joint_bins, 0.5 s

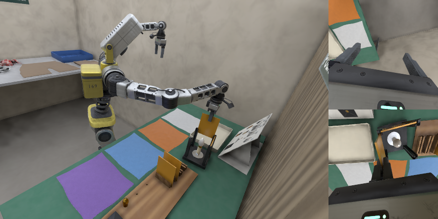R joints 91 47 -74 46 -101 103 52, 548 -454 1092, 0 0 -100, -80 -60 0, 3. L joints 145 26 -125 72 -44 101 -145, 453 190 1312, 0 0 -100, 0 100 0, 110. Torso joints 479. Base. Camera -99 -1059 1596, 41 76 -50, 91 -41 13

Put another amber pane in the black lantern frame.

122 130 128 132 129 123 130 1 128 128 128 128 128 128 128 255 128 128 128 128
